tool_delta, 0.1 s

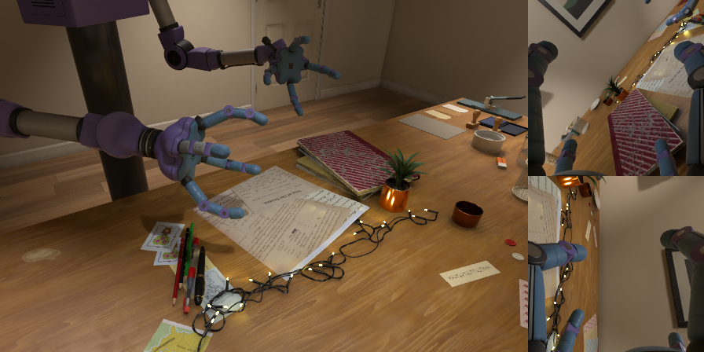R -27 321 560, 96 10 -25, -14 -60 -79, 185, tips 0 -66 177, 90 0 179, 0 139 161, -90 0 179. L 121 282 1030, 26 7 -96, -97 2 -26, 195, tips 0 110 179, 110 0 179, 0 -110 179, -110 0 179. Camera 505, 1 52 85, 100 -2 0

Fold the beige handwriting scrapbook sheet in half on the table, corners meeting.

R484471508500488512499t500500500i500500499m500501499r500500499 L500500500
